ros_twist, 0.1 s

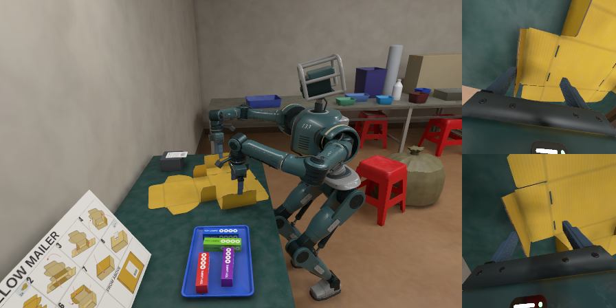R 503 -173 95, 1 17 -98, -2 98 17, 90. L 502 178 95, 1 -17 -98, 0 -98 17, 90. Base. Camera 765 1159 672, -22 -89 -39, -97 26 -4

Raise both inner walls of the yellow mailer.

right_twist: {linear: {x: 0.001, y: -0.125, z: -0.030}, angular: {x: -0.19, y: -0.02, z: -0.01}}
right_gripper: {position: 0.090}
left_twist: {linear: {x: 0.003, y: 0.127, z: -0.032}, angular: {x: 0.16, y: -0.01, z: 0.00}}
left_gripper: {position: 0.090}
cmd_vel: {linear: {x: 0.000, y: 0.000}, angular: {z: 0.00}}
